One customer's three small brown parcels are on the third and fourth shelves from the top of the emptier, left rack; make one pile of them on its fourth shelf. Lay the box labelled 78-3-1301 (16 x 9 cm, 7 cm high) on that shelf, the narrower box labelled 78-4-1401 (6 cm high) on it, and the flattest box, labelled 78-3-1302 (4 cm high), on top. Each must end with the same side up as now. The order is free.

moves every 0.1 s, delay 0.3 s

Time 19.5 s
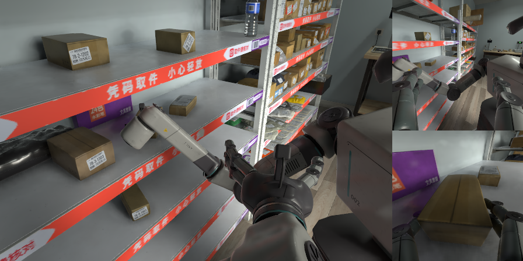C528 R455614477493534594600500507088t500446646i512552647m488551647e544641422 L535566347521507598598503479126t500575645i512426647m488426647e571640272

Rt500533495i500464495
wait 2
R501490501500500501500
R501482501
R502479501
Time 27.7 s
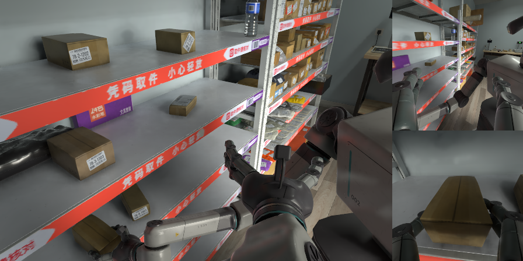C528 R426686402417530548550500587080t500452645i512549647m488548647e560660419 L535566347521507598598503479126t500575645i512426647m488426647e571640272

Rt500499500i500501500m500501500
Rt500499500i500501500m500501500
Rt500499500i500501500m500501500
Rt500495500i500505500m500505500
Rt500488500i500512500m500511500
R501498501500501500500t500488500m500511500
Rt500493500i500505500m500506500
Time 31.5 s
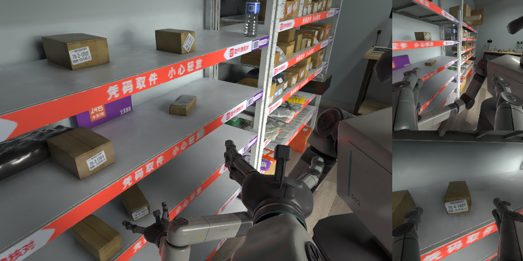C528 R457680426448521583585500553126t500425645i512574647m488574647e575670420 L535566347521507598598503479126t500575645i512426647m488426647e571640272

R490505520497500499500t500505500i500496500m500496500
R491502516498500499500t500500501
R492501516t500509502i500488501m500489501
R492501516t500499500i500498500m500499500
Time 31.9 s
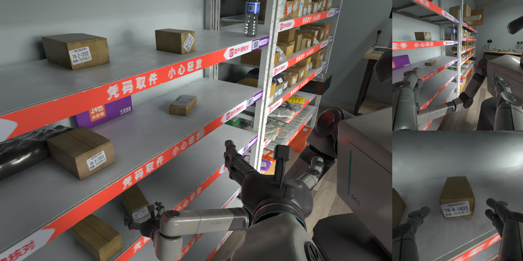C528 R452685435450528582586500552103t500439646i512560647m488559647e571669422 L535566347521507598598503479126t500575645i512426647m488426647e571640272

R492500517t500504500i500496500m500497500e490496510
R492499514t500497498i500504499m500504499
R494499511
R497499507t500498499
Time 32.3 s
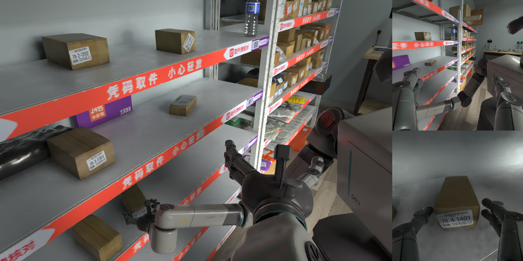C528 R448687441451529582586500552091t500445647i512552647m488553648e569667424 L535566347521507598598503479126t500575645i512426647m488426647e571640272

Ri500502500
hold
hold
hold
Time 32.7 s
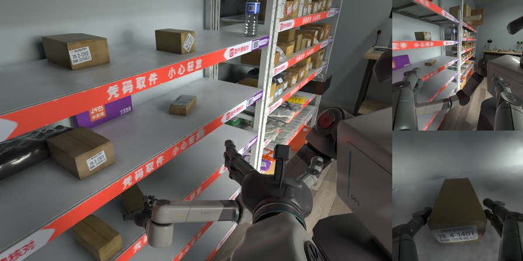C528 R445687446451529582586500552096t500442646i512555647m488556647e566667427 L535566347521507598598503479126t500575645i512426647m488426647e571640272

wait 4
Rt500507500i500495500m500495500
Rt500512500i500489500m500489500
Rt500512500i500488500m500488500
R501498500i500488500m500488500
Rt500504500i500488500m500488500
Rt500497500i500495500m500499500
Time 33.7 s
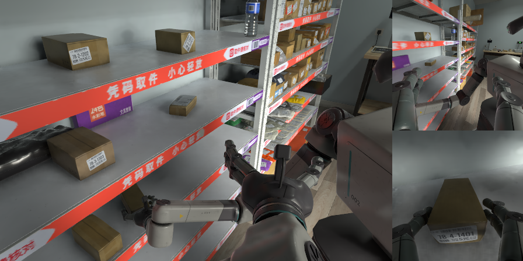C528 R445687446451530582586500552087t500448646i512552647m488552647e566667427 L535566347521507598598503479126t500575645i512426647m488426647e571640272

Rt500507500i500493499m500492499
Rt500524497i500484497m500483497
Rt500536492i500475495m500474495
Rt500534493
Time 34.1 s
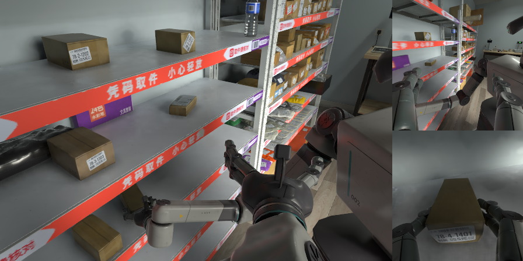C528 R445687446451530582586500552072t500452646i512541647m488542647e566667427 L535566347521507598598503479126t500575645i512426647m488426647e571640272

Rt500538490i500469493m500469493
hold
hold
hold
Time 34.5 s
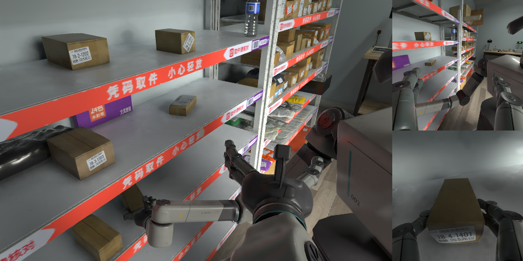C528 R445687446451530582586500552067t500456645i512540646m488540646e566667427 L535566347521507598598503479126t500575645i512426647m488426647e571640272

R501491500
R501483500
R501480500
R502483501
R502488501t500534492i500472494m500472494
hold
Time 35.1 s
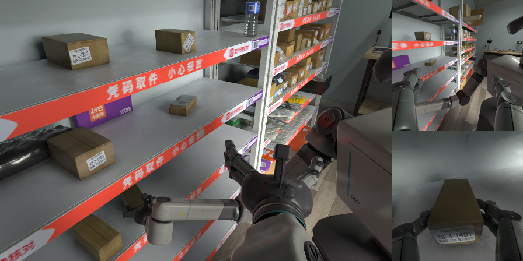C528 R445684445451530582586500552064t500457645i512538646m488538646e567667427 L535566347521507598598503479126t500575645i512426647m488426647e571640272

Rt500533492i500473494m500473494
hold
R501497500501499501500t500535492
R504492494t500536491i500472493m500472493
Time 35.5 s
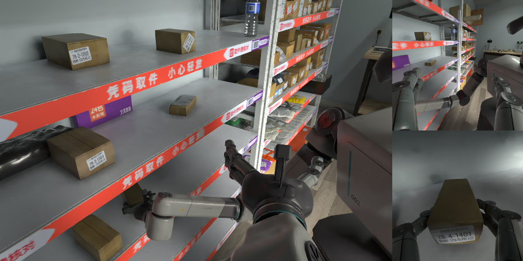C528 R445680446451530582586500552064t500457645i512538647m488538646e567667427 L535566347521507598598503479126t500575645i512426647m488426647e571640272

R509485487501498501500
R514474477501496501500
R517467469502494501500e510505494
R511466462502492501500e506502493
R500471459502489501500e499497491
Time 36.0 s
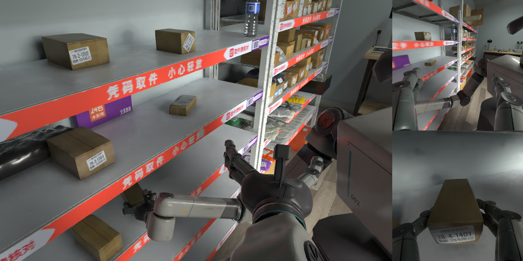C528 R446678444450529581585500553064t500457645i512538646m488538646e568668426 L535566347521507598598503479126t500575645i512426647m488426647e571640272

R482482460501487501500e489491490
R467491462501485501500e481485491
R462499465500486501500e477482491
R463502467500488500500e476479490
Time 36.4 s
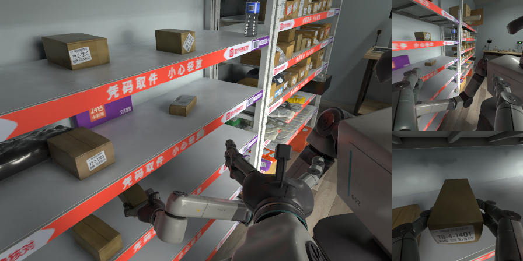C528 R450665428440526575578500563064t500457645i512538646m488538646e572669423 L535566347521507598598503479126t500575645i512426647m488426647e571640272

R468504470500491500500e475477488
R471505474500494500500e475474487
R478504480499496500500
R485502486499497500500
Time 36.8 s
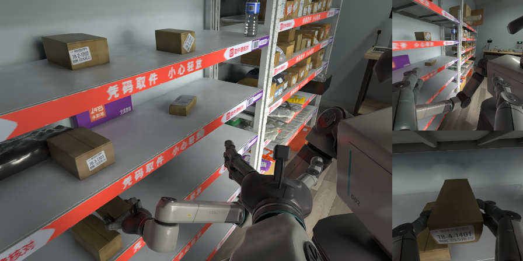C528 R437664415428525564566500575064t500457645i512538646m488538646e564663419 L535566347521507598598503479126t500575645i512426647m488426647e571640272

R493500494
hold
hold
hold
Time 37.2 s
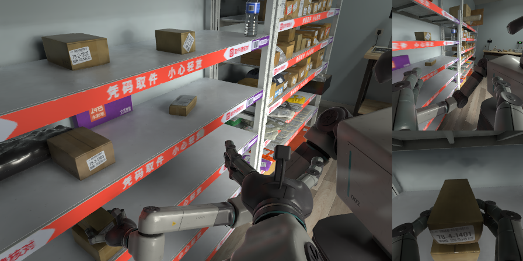C528 R426666405423526559561500579064t500457645i512538646m488538646e557655415 L535566347521507598598503479126t500575645i512426647m488426647e571640272

hold
hold
hold
hold
hold
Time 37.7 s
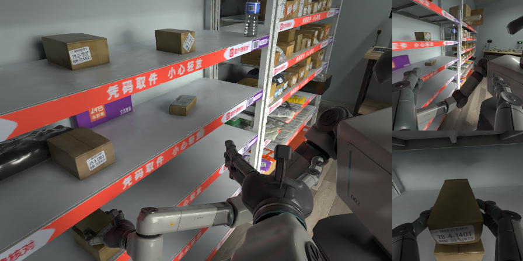C528 R425666403423526558560500580064t500457645i512538646m488538646e556654415 L535566347521507598598503479126t500575645i512426647m488426647e571640272

R502499502
R502501502
R502503501
R501503500
R502503500
R502502501
R502503501
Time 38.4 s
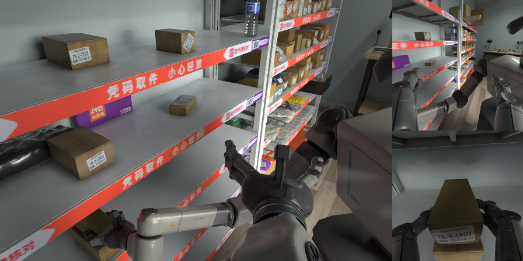C528 R425667404423526558560500580064t500457645i512538646m488538646e556654415 L535566347521507598598503479126t500575645i512426647m488426647e571640272

R501503501
R501503501
R501503501
R501498501
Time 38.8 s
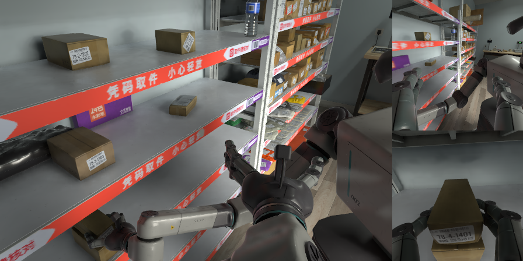C528 R425669404423526558560500580064t500457645i512538646m488538646e557655415 L535566347521507598598503479126t500575645i512426647m488426647e571640272

hold
hold
R502498501
hold
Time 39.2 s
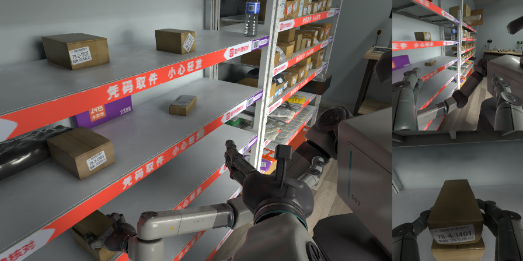C528 R425670403423526558560500580064t500457645i512538646m488538646e556654415 L535566347521507598598503479126t500575645i512426647m488426647e571640272

hold
Rt500533492i500474494m500474494
Rt500515498i500488498m500488498
Rt500499500i500501500m500500501
Rt500499500m500501500
Rt500499500i500501500m500501500
Rt500499500i500501500m500501500
Rt500498500i500503500m500503500
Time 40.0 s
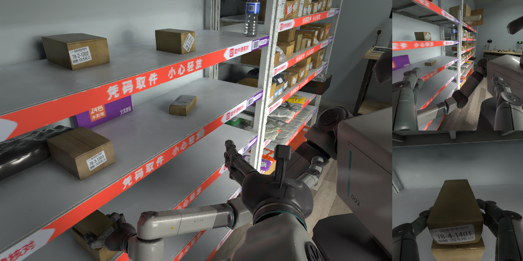C528 R425670404423526558560500580069t500454645i512540647m488540647e557655415 L535566347521507598598503479126t500575645i512426647m488426647e571640272

Rt500492500i500512500m500512500
Rt500491501m500512500
Rt500495501i500508500m500508500
Rt500500501
Rt500502500
hold
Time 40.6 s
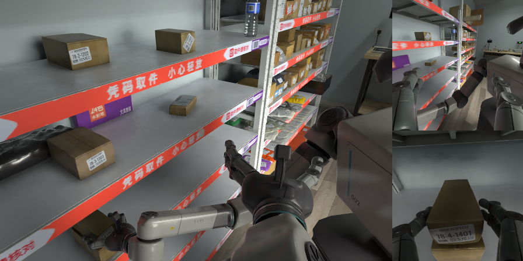C528 R425670403423526558560500580081t500449645i512547647m488547647e557655415 L535566347521507598598503479126t500575645i512426647m488426647e571640272

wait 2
R509498495t500496500i500504500m500504500
R518497489t500490500i500510500m500510500
R525497482499501500500t500486500i500515500m500515500
R529497479t500486500i500517499m500515500
R531497478t500489500i500513499m500513499
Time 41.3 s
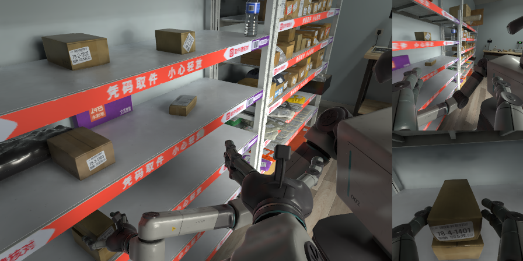C528 R426670403423526558560500580089t500446646i512552647m488552647e557655414 L535566347521507598598503479126t500575645i512426647m488426647e571640272

R533497477m500508500e516511494
R533494480t500495500i500503500e510508501
R532492485500502501500e507506503
R533483497501506501500e508506501
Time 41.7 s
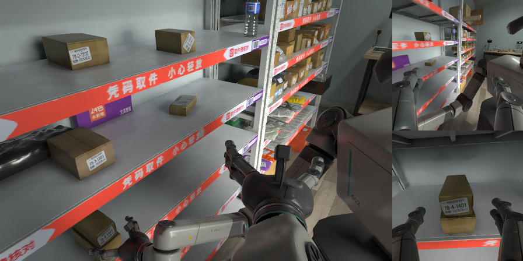C528 R439669393423526558560501580126t500429646i512573646m488572646e565661411 L535566347521507598598503479126t500575645i512426647m488426647e571640272

R534475511501510501500
R533466523502513501500
R532463530502514501500
R531460533502515501500
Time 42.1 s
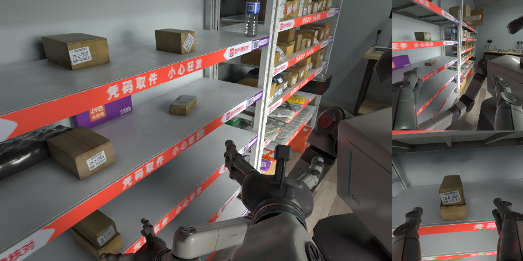C528 R452665389426525562564500577126t500425646i512574646m488575647e570665412 L535566347521507598598503479126t500575645i512426647m488426647e571640272

R531461534502515501500e499500503
R531461533503515501500e498499502
R531461534503516501500e500499498
R531461534502516501500
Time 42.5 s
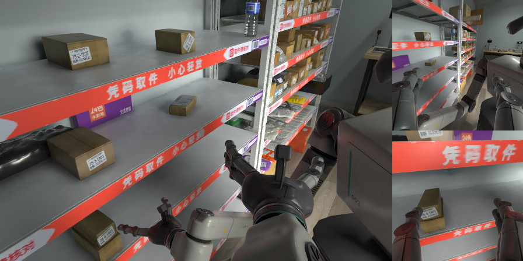C528 R463652399436523574576500565126t500425646i512574646m488574647e574668412 L535566347521507598598503479126t500575645i512426647m488426647e571640272

R532460534502516502500
R531461534502515502500
R530461535503515501500
R527463538502515501500e493496500
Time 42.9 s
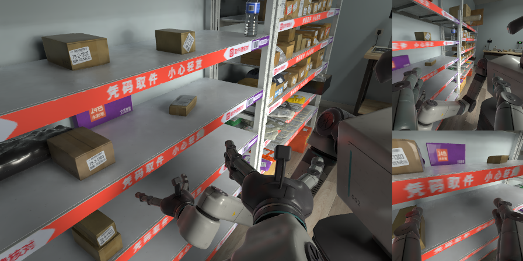C528 R478635414455520587589499546126t500425646i512574646m488574647e575668413 L535566347521507598598503479126t500575645i512426647m488426647e571640272

R524465542502515501500e493496500
R519470547502514501500e496496495
R513475552502513501500e493495500
R505482556501512501500e489496510
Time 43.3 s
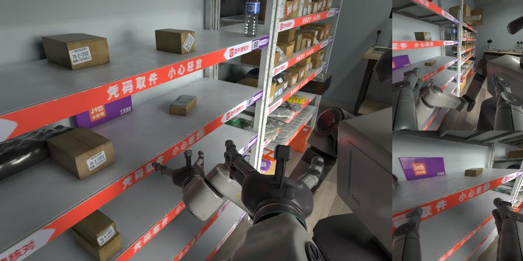C528 R490620429473517595596500528126t500425646i512574646m488574647e573667413 L535566347521507598598503479126t500575645i512426647m488426647e571640272

R499487559501510501500e484496520
R493493559501508500500e484496523
R489496559501507500500e486494514
R487497558500507500500e486491507
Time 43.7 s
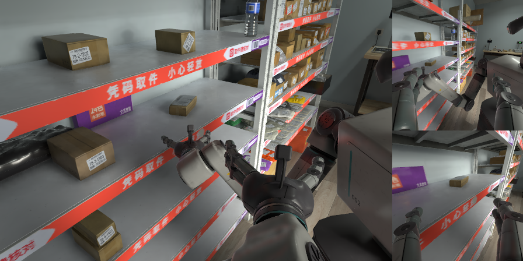C528 R494611450490515598599501510126t500425646i512574646m488574647e570666414 L535566347521507598598503479126t500575645i512426647m488426647e571640272

R487499557500506500500
R487499557500505500500
R487499558500505500500
R488499554500505501500
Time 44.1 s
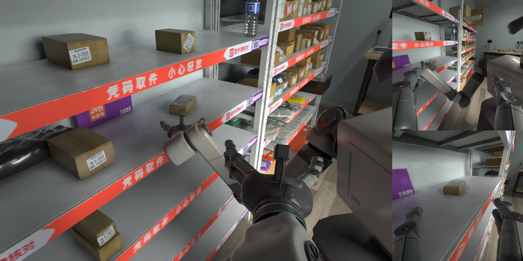C528 R490610471499514599600500501126t500425646i512574646m488574647e564663420 L535566347521507598598503479126t500575645i512426647m488426647e571640272

R489499549500505501500
R492499535500503500500e488490520
R496498523500502500500
R499498510
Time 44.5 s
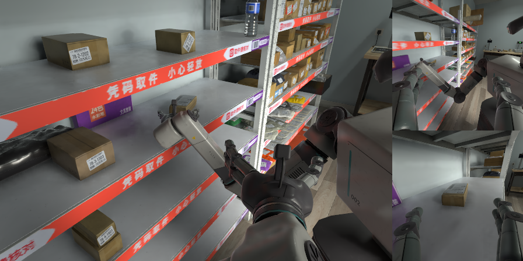C528 R485610494508514599600500492126t500425646i512574646m488574647e557659429 L535566347520507598598503479126t500575645i512426647m488426647e571640272

hold
hold
R501498500
hold
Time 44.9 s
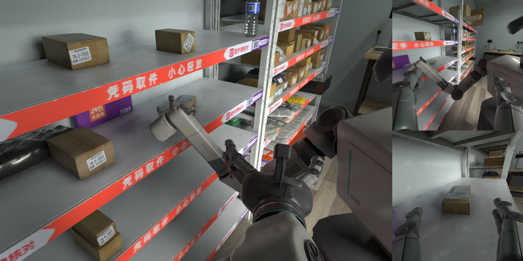C528 R482610504512514598599501488126t500425646i512574646m488574647e554656435 L535566347521507598598503479126t500575645i512426647m488426647e571640272

hold
R502503507499501500500t500506500i500494500m500494500
R503508516497501500500t500511500i500489500m500489500
R504511524496501500500t500508503i500494503m500494502
R504511527496501500500t500499499i500500499m500501499
R504509525497501501500t500500499i500498499m500498499
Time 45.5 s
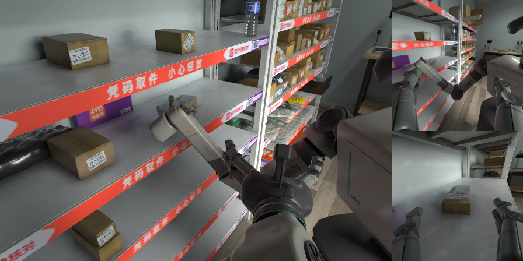C528 R482611505512515598599501488126t500426646i512573647m488573647e554656435 L535566347521507598598503479126t500575645i512426647m488426647e571640272

R504505522498501501500t500500498i500499499m500499499
R504502520499500500500t500503499i500498499m500497499
R504500520t500511502i500491502m500493502
R504500518t500524503i500481503m500482503
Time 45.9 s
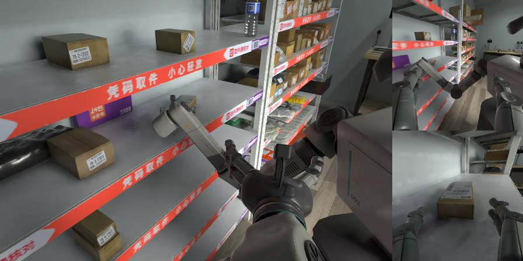C528 R483615514513519597599500486118t500432647i512567648m488567648e554656438 L535566347521507598598503479126t500575645i512426647m488426647e571640272

R503500514t500501500i500498500m500499500
R503499508t500491498i500507498m500506498
Re499499505
R501498500
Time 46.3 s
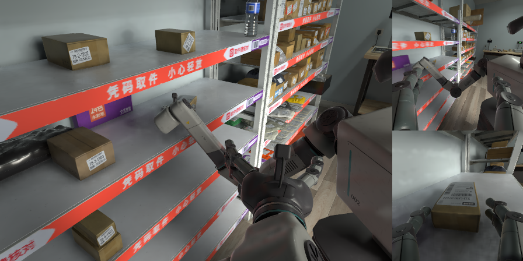C528 R484617523514520597599500486097t500444648i512557648m488558649e554656441 L535566347521507598598503479126t500575645i512426647m488426647e571640272

hold
hold
hold
R501498498
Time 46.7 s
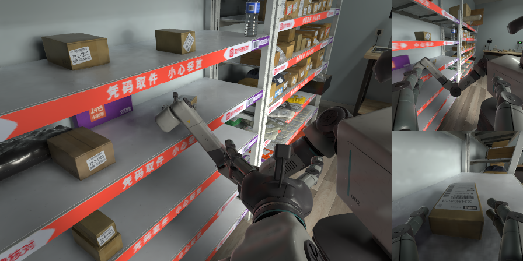C528 R484617526514520597599500486111t500435646i512563647m488563647e554656443 L535566347521507598598503479126t500575645i512426647m488426647e571640272

hold
hold
hold
Rt500507500i500494500m500495500
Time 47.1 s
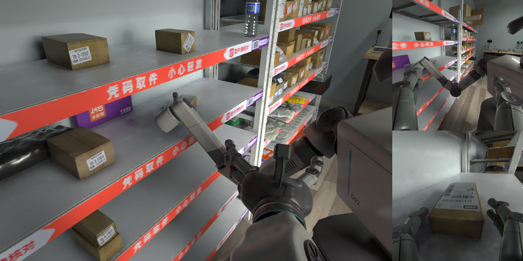C528 R484617525513520597599500486112t500435646i512564646m488564647e554656443 L535566347521507598598503479126t500575645i512426647m488426647e571640272

Rt500512500i500488500m500489500
Rt500512500i500487500m500488500
Ri500487500m500488500
Rt500504500i500487500m500488500
Rt500504500i500495501m500488500
Rt500500501i500496500m500497500
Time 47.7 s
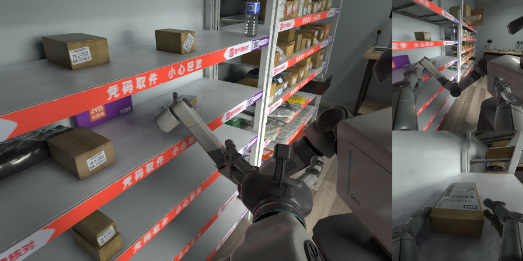C528 R484617525513520597599500486092t500445646i512554646m488555647e554656443 L535566347521507598598503479126t500575645i512426647m488426647e571640272

Rt500516500i500486499m500488499
Rt500531497i500474497m500478498
Rt500536495i500471496m500473496
Rt500535494i500465493m500467494
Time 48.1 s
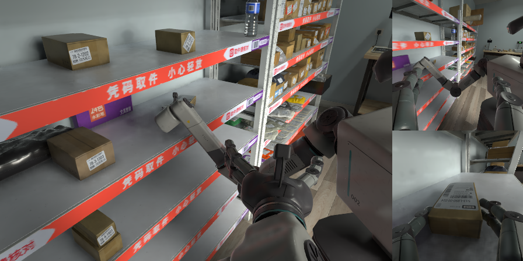C528 R484617525514520597599500486083t500447646i512547647m488546647e554656443 L535566347521507598598503479126t500575645i512426647m488426647e571640272

Rt500534493
Ri500465493m500467494
hold
hold
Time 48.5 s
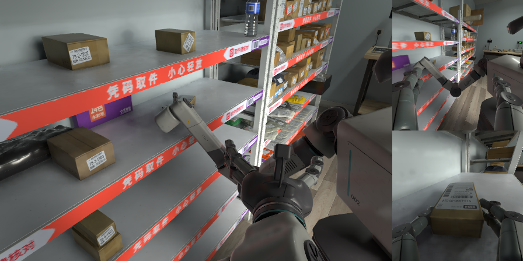C528 R484617525514520597599500486075t500453645i512546647m488545647e554656443 L535566347521507598598503479126t500575645i512426647m488426647e571640272

R502491499
R502483500499500501500
R502479500
R501483500
R501489499t500531495m500469494
hold
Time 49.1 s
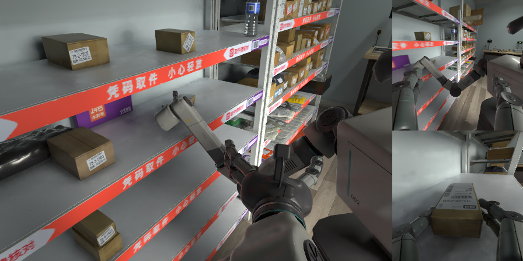C528 R484614525513521597599500486073t500455645i512545647m488544647e553655443 L535566347521507598598503479126t500575645i512426647m488426647e571640272

Rt500530495i500468493m500470494
hold
R502498498
R505498491500498500500t500531495i500467493m500469494
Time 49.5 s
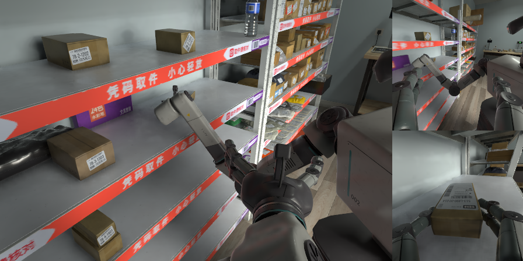C528 R484610525513522597599500486072t500455645i512544647m488544647e551653443 L535566347521507598598503479126t500575645i512426647m488426647e571640272

R510497480500497500500
R516497466501495500500e515517485
R521497455501493500500e520521480
R523498449501492500500e523521476
R524497446500492500500e524519473
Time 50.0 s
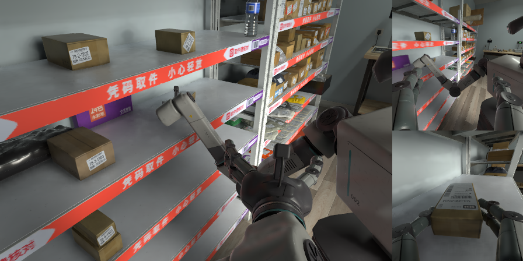C528 R485610523512522597599500488072t500455645i512544647m488544647e553655440 L535566347521507598598503479126t500575645i512426647m488426647e571640272

R525497445500492500500e525517474
R525497447501492499500e525515476
R524498446501492499500e526513477
R524498446500492500500e525511478
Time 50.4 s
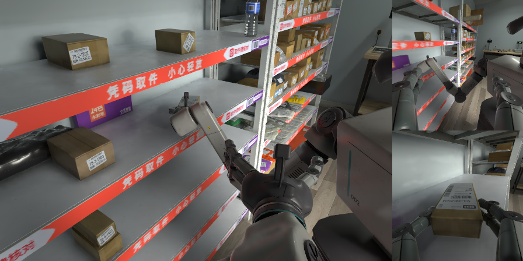C528 R494610502500521598600501500072t500455645i512544647m488543647e562664431 L535566347521507598598503479126t500575645i512426647m488426647e571640272

R524498446500492500500e525509479
R525498445500492500500e525509480
R524497447501493500500e524506482
R524498447501492500500e522506487
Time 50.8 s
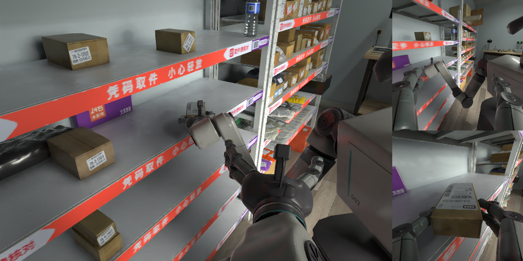C528 R503609480488521597599500512072t500455645i512544647m488543647e573670421 L535566347521507598598503479126t500575645i512426647m488426647e571640272

R520501446501491500500e519506494
R515506445500489500500e514507503
R504513446500486500500e515507506
R493520450500483500500e518507505
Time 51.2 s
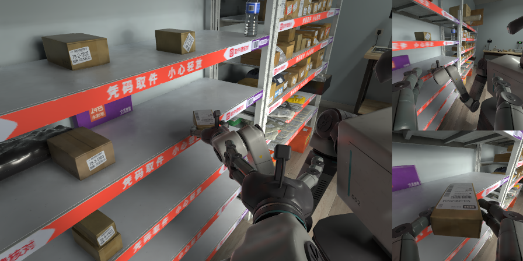C528 R513609458477520595597500524072t500455645i512544647m488543647e584673414 L535566347521507598598503479126t500575645i512426647m488426647e571640272

R483526455500481500500e519507505
R478529458500480500500e517507508
R475530461500480500500
R474531462500480500500
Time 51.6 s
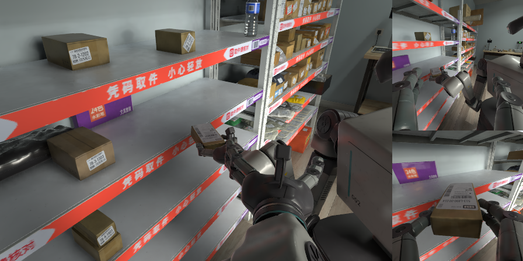C528 R515613438461520590592500540072t500455645i512544647m488543647e592676416 L535566347521507598598503479126t500575645i512426647m488426647e571640272

R474530463500480500500
R473531462500479500500
R472530463500479500500
R471530464500480500500
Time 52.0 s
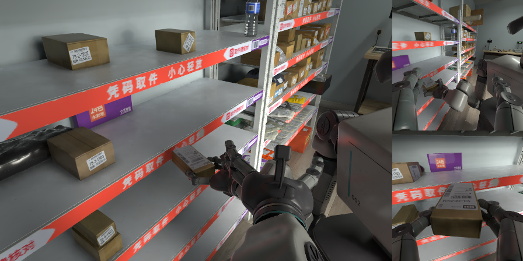C528 R504626419436520574576500566072t500455645i512544647m488543647e599679419 L535566347521507598598503479126t500575645i512426647m488426647e571640272

R467526470500483500500e492500512
R464522478500487500500e484498509
R461516488500492500500
R459511495500496500500
